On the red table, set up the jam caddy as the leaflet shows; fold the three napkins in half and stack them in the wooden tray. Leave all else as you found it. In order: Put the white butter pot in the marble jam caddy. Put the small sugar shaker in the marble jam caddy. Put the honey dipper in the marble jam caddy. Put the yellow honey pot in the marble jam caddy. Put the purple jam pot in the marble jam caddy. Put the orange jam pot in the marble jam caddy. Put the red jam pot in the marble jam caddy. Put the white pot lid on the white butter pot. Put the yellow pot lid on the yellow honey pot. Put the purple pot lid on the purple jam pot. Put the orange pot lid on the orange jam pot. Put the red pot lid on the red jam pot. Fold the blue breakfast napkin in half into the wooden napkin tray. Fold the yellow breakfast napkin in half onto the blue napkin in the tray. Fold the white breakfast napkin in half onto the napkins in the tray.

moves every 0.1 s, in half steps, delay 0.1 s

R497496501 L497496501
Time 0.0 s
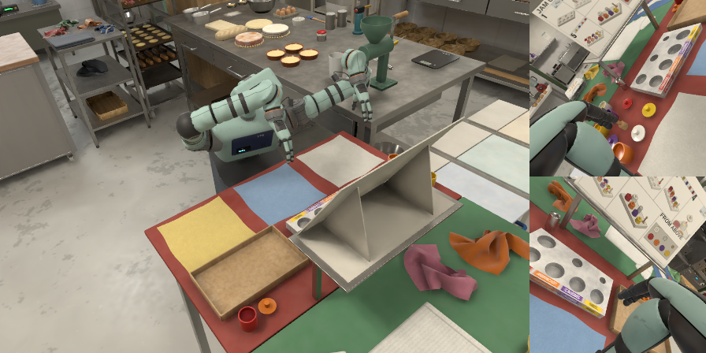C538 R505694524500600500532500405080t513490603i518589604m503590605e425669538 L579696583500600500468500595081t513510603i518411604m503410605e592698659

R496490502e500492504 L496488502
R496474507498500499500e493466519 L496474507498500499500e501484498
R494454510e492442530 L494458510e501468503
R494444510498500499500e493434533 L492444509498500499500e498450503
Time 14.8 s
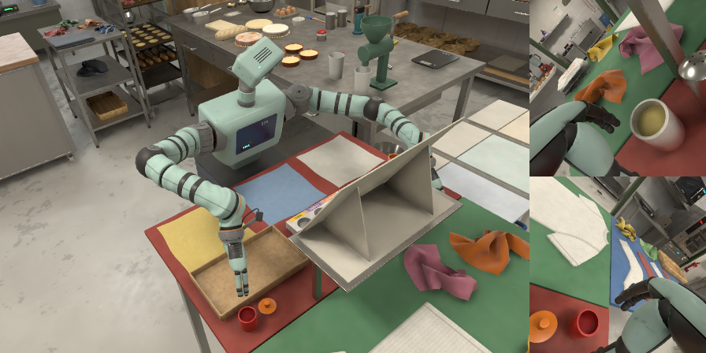C538 R471710408500600500511500401065t513501605i518579605m504579605e408660476 L625736500500600500456500590072t513503605i518419606m504419605e594697592

L472496484500514500500t500498500i500502500m500501500
L469498486t500495501
L470498492t500499500m500502500
L475498495t500496500i500502500e498496492
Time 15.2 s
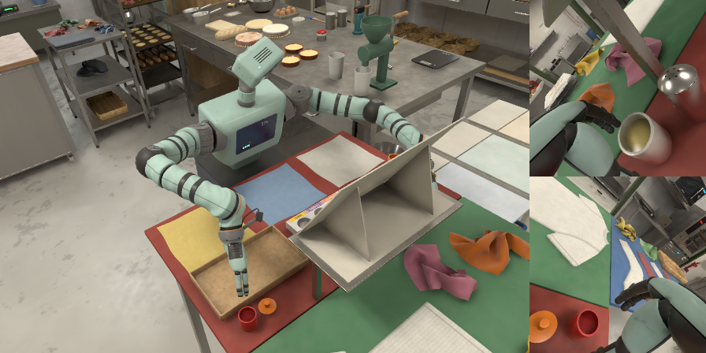C538 R471710407500600500511500401065t513501605i518579605m504579605e408660476 L619736497500600500464500593068t513500605i518421606m504420605e594697590

L480498495t500500499i500501500
L486498496t500497500i500502500m500502500
L489498498t500502500i500499500m500501500
Li500499500
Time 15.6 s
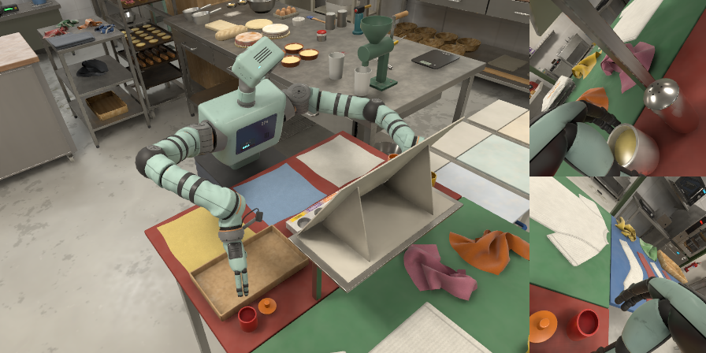C538 R471710408500600500511500401065t513501605i518579605m504579605e408660476 L615737495500600500464500593064t513498605i518422606m504422605e594696590

hold
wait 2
Lt500496500i500504500m500505500
hold
Lt500496500i500504500m500505500
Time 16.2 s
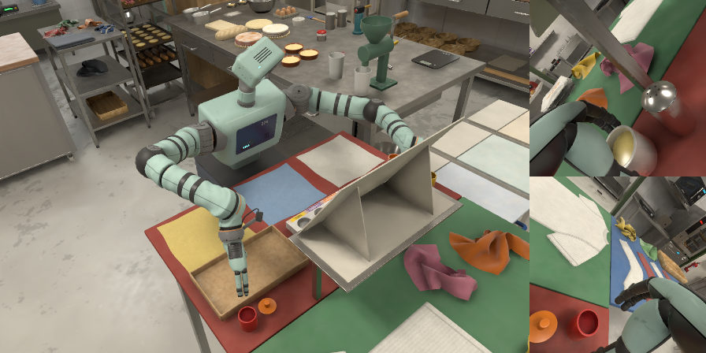C538 R471710408500600500511500401065t513501605i518579605m504579605e408660476 L615737495500600500464500593063t513498605i518423606m504424605e594696590

Lt500496500i500504500m500505500
Lt500496500i500504500m500505500
Lt500496500i500504500m500505500
Lt500496500i500504500m500505500
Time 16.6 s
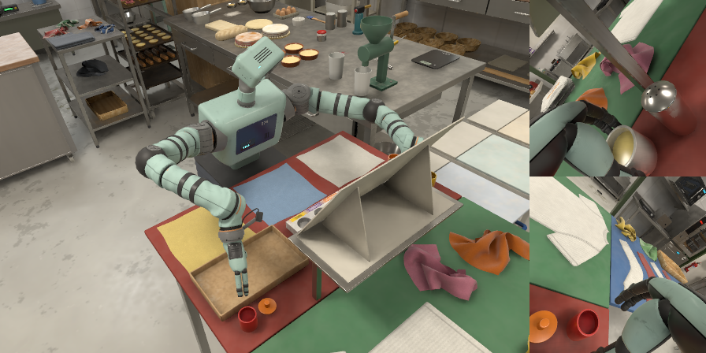C538 R471710408500600500511500401065t513501605i518579605m504579605e408660476 L615737495500600500464500593052t513494605i518428606m504430606e594696590

Lt500496500i500504500m500505500
Lt500496500i500504500m500500499
Lt500501500i500505500m500499500
Lt500497500i500502500m500503500
